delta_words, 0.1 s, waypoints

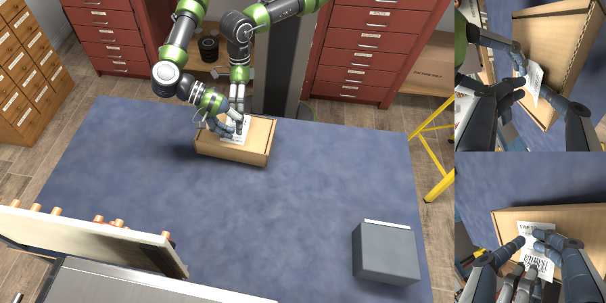R -11 680 531, 48 87 -14, -83 50 24, 10, tips 0 -16 145, 12 12 145, -12 11 145. L 5 671 585, -6 67 -74, 17 74 65, 18, tips 0 20 145, 12 -15 146, -12 -15 146. Base. Camera 764, -3 83 56, 100 4 0

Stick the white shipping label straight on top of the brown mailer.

R right 1 down 8 away 2 ccw 1 open 19t500500500i500517506m500520505 L right 7 up 4 away 19 tipaway 0 close 3t500496499i500500500m500500500 B500500500
